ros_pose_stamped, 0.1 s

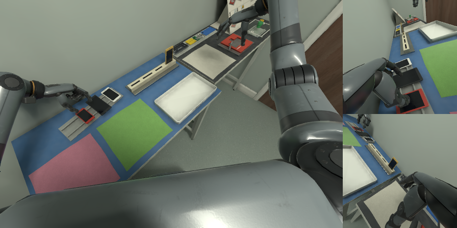R 689 -369 195, 1 2 -100, 55 83 2, 96, tips 17 -13 122, 29 106 123, 6 107 125, -18 107 121. L 492 344 72, -15 -20 -97, -82 58 1, 34, tips 17 -12 124, 27 -81 125, 6 -44 75, -13 -41 66. Base. Camera 116 -9 542, 50 -7 -86, -13 -99 0
right_pose: {position: {x: 0.6891, y: -0.3694, z: 0.1945}, orientation: {x: 0.290, y: 0.957, z: 0.009, w: 0.002}}
right_gripper: {position: 0.0960}
right_thumb: {thumb_x: 0.0169, thumb_y: -0.0126, thumb_z: 0.1220}
right_index: {index_x: 0.0291, index_y: 0.1060, index_z: 0.1235}
right_middle: {middle_x: 0.0056, middle_y: 0.1069, middle_z: 0.1246}
right_ring: {ring_x: -0.0180, ring_y: 0.1068, ring_z: 0.1211}
left_pose: {position: {x: 0.4918, y: 0.3444, z: 0.0723}, orientation: {x: 0.457, y: -0.880, z: 0.055, w: 0.117}}
left_gripper: {position: 0.0342}
left_thumb: {thumb_x: 0.0169, thumb_y: -0.0116, thumb_z: 0.1237}
left_index: {index_x: 0.0267, index_y: -0.0811, index_z: 0.1250}
left_middle: {middle_x: 0.0056, middle_y: -0.0435, middle_z: 0.0746}
left_ring: {ring_x: -0.0132, ring_y: -0.0407, ring_z: 0.0664}
base: {forward: 0.0000, left: 0.0000, turn_left: 0.000}

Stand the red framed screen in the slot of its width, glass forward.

right_pose: {position: {x: 0.6894, y: -0.3696, z: 0.1943}, orientation: {x: 0.290, y: 0.957, z: 0.008, w: 0.003}}
right_thumb: {thumb_x: 0.0168, thumb_y: -0.0126, thumb_z: 0.1220}
left_pose: {position: {x: 0.4782, y: 0.3696, z: 0.0536}, orientation: {x: 0.459, y: -0.872, z: 0.063, w: 0.158}}
left_gripper: {position: 0.0340}
left_thumb: {thumb_x: 0.0170, thumb_y: -0.0115, thumb_z: 0.1237}
left_index: {index_x: 0.0264, index_y: -0.0808, index_z: 0.1255}
left_middle: {middle_x: 0.0056, middle_y: -0.0433, middle_z: 0.0746}
left_ring: {ring_x: -0.0133, ring_y: -0.0407, ring_z: 0.0665}
